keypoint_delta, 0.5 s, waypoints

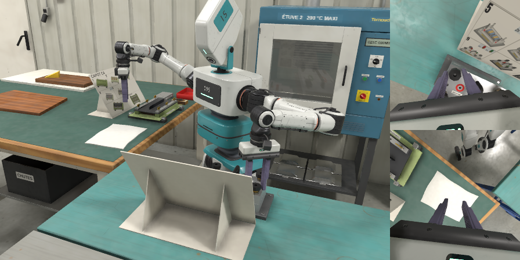R -355 499 1700, 0 100 0, 11 0 -99, 45. L 220 615 1026, 0 100 0, -98 0 -21, 44. Base. Camera 1622, 1 37 93, 100 -1 0

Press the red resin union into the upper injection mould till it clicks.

R500500500500500500500500500 L496464502501499500501499501 B500500500
